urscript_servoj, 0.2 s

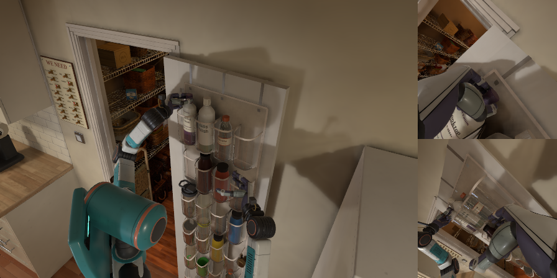R joints 62 11 -30 105 95 -58 72, 410 132 1677, -61 79 0, 79 61 0, 93, tips 15 -10 122, 21 103 119, 4 105 123, -13 105 119, -28 102 98. L joints 128 88 -67 119 38 -94 131, 361 528 1852, 99 13 0, 13 -99 0, 23, tips 15 -24 122, 23 -62 123, 6 -62 123, -8 -29 71, -17 -31 62. Torso joints 752. Camera 88 -592 2395, 26 79 -55, 95 -30 2
servoj([1.0819, 0.2003, -0.5249, 1.8283, 1.6579, -1.0198, 1.2554]) # right
rq_move(0) # right
set_thumb([0.015, -0.010, 0.122]) # right
set_index([0.021, 0.103, 0.119]) # right
set_middle([0.004, 0.105, 0.123]) # right
set_ring([-0.013, 0.105, 0.119]) # right
set_little([-0.028, 0.102, 0.098]) # right
servoj([2.2255, 1.5291, -1.1620, 2.0773, 0.6640, -1.6389, 2.2854]) # left
rq_move(192) # left
set_thumb([0.015, -0.024, 0.122]) # left
set_index([0.023, -0.062, 0.123]) # left
set_middle([0.006, -0.062, 0.123]) # left
set_ring([-0.008, -0.029, 0.071]) # left
set_little([-0.017, -0.031, 0.062]) # left
set_torso([0.752])

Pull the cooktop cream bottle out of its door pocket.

servoj([2.2334, 1.5072, -1.1502, 2.0519, 0.6649, -1.6486, 2.2657]) # left
rq_move(232) # left
set_thumb([0.017, -0.044, 0.116]) # left
set_index([0.022, -0.052, 0.120]) # left
set_middle([0.006, -0.051, 0.118]) # left
set_ring([-0.008, -0.028, 0.067]) # left
set_little([-0.016, -0.031, 0.059]) # left
